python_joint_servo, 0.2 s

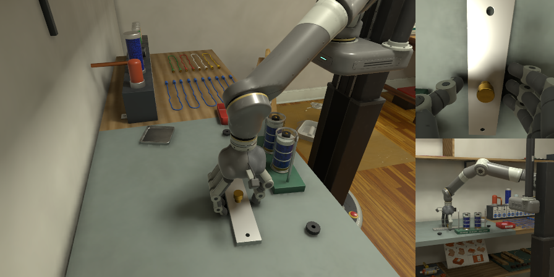R joints -58 71 -35 65 22 66 9, 593 447 24, 0 0 -100, 99 -12 0, 71, tips 0 -48 176, 30 46 178, 0 46 178, -30 45 178. Torso joints 871. Base. Camera 781 907 548, -19 -81 -56, -97 23 -1
arm.servo_j([-1.014, 1.232, -0.606, 1.127, 0.390, 1.146, 0.154])
arm.gripper.move(0.071)
arm.move_thumb(0.000, -0.048, 0.176)
arm.move_index(0.030, 0.046, 0.178)
arm.move_middle(0.000, 0.046, 0.178)
arm.move_ring(-0.030, 0.045, 0.178)
torso.move(0.871)
base.move(0.000, 0.000, 0.000)

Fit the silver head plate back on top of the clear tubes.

arm.servo_j([-1.012, 1.233, -0.605, 1.125, 0.390, 1.147, 0.152])
arm.gripper.move(0.050)
arm.move_thumb(0.000, -0.038, 0.176)
arm.move_index(0.030, 0.036, 0.178)
arm.move_middle(0.000, 0.036, 0.178)
arm.move_ring(-0.030, 0.036, 0.178)
